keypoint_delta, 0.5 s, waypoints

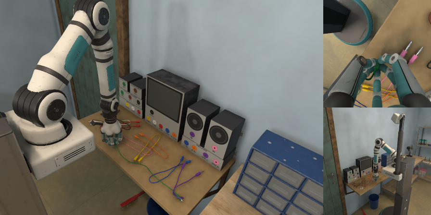R -213 803 845, 0 100 0, 88 0 48, 7, tips 0 -12 146, 17 -6 145, 7 9 145, -6 9 144, -12 -1 145. Base. Camera 853, 4 55 83, 100 -7 0

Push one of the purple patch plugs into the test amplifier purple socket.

R489518509507499504495499498t500515491i485505490m489484488r510486489l518503489 B500500500
